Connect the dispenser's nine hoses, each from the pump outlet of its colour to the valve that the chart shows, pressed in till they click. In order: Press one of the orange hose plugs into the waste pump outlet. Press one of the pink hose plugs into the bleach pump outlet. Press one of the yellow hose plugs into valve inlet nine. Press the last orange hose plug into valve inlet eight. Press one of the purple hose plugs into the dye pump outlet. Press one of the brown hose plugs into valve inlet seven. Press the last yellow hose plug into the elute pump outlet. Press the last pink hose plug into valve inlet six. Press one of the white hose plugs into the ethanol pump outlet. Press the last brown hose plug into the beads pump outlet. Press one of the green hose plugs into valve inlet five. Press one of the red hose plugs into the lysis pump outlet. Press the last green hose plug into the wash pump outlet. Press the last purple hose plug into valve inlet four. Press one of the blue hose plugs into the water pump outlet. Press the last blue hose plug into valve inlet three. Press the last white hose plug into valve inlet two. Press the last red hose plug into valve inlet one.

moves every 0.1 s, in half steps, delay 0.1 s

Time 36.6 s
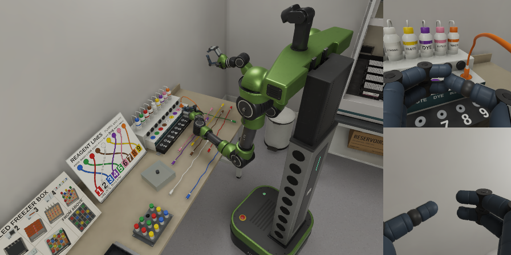C542 R507716665420470552531405493022t500480629i512519631m488519631e604778597 L466792626435502576576507565000t500505627i512496630m488496630e545783506

Lt500500501
hold
R508500502496502502500 Li500501500m500501500
R514504508491506504500 L501498498
R530510520481512507500
R548518533471518513500
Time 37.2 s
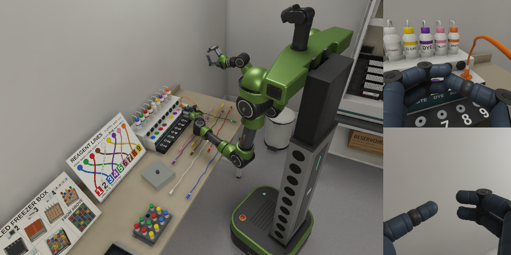C542 R508716665421470553532405494022t500480629i512519631m488519631e604778596 L466792626435502576576507565000t500505628i512496631m488496631e545783506

R569528549459526517500
R589538561448534524500
R605546566438540528500
R617552566434544532500
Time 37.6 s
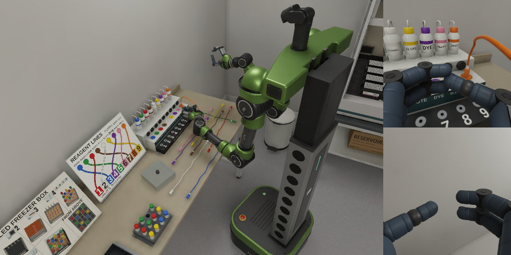C542 R517720672431476568540409508022t500480629i512519631m488519631e608779596 L466791625435502576576507565000t500505628i512496631m488496631e545783506

R621556562433548534500
R624560559434550535500
R625562552436552536500
R626564546436552536500
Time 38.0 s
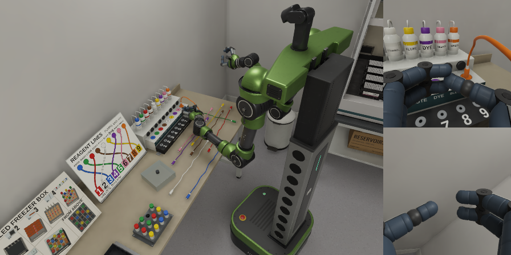C542 R537729683453494588560424527022t500480629i512519631m488519631e613781594 L466791626435502576576507565000t500505628i512496631m488496631e545783506

R626564539437554539500
R625566534438554540500
R622566527440556541500
R620566521443558540500
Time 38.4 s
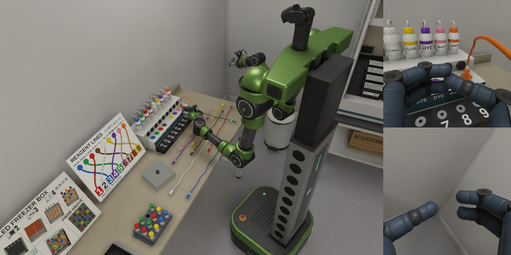C542 R557740691479520596581449528022t500480629i512519631m488519631e618782593 L466791626435502576576507565000t500505628i512496631m488496631e545783506

R619566516443558540500
R617564512445560541500
R612564507446560542500
R608562503446560542500
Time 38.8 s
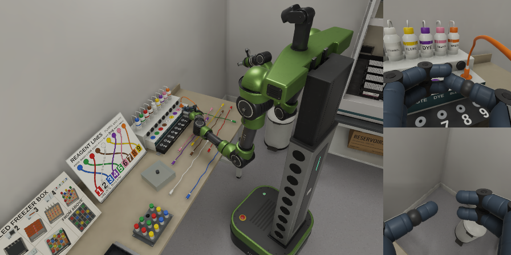C542 R577752694501547588596476512022t500480629i512519631m488519631e621782593 L466791626435502576576507565000t500505628i512496631m488496631e545783506

R604560498449562542500
R601558496451562543500
R596558493452564541500
R592556490453564542500
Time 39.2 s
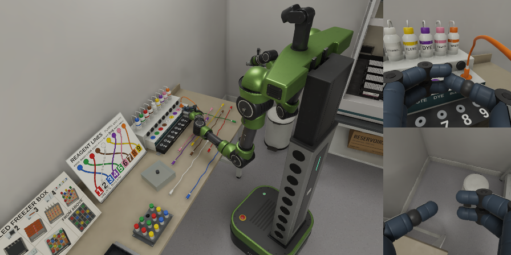C542 R594762694513572568598499482022t500480629i512519631m488519631e624782594 L466791626435502576576507565000t500505628i512496631m488496631e545783506

R587554487453566542500
R585552486455566543500
R581550486457566544500
R578548484457566544500
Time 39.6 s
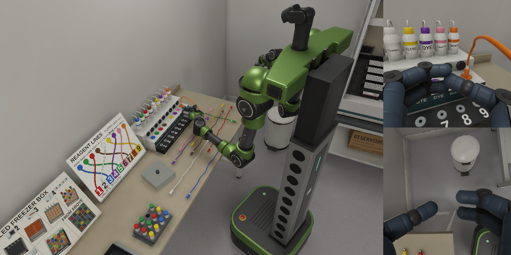C542 R608772692514590542584512448022t500480629i512519631m488519631e626782596 L466791626435502576576507565000t500505628i512496631m488496631e545783506

R573544484458566542500
R568540485461566542500
R559534487466560538500
R551528489471552532500
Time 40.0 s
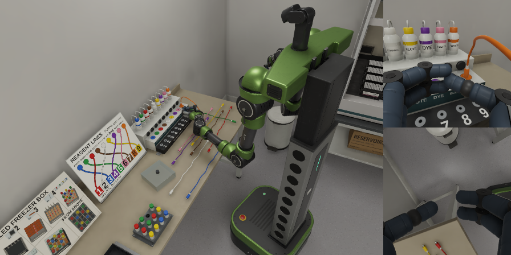C542 R620780689501599517556513418022t500480629i512519631m488519631e630781598 L466791626435502576576507565000t500505628i512496631m488496631e545783506

R538522491477540523500
R529514492483530516500
R516508493489518510500
hold
